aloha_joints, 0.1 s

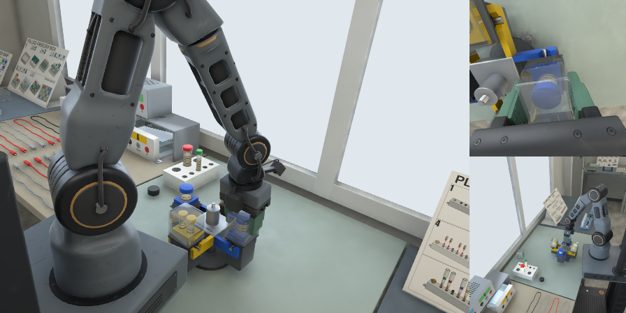R joints 34 9 142 7 23 -28, 316 -159 146, 12 -2 -99, -20 -98 0, 51. Torso joints 589. Base. Camera -266 -369 591, 83 35 -43, 43 -90 9
[0.585, 0.150, 2.477, 0.121, 0.401, -0.494, 0.55, 0.589, 0.000, 0.000, 0.000]

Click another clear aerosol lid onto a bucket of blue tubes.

[0.586, 0.183, 2.475, 0.134, 0.369, -0.508, 0.44, 0.589, 0.000, 0.000, 0.000]
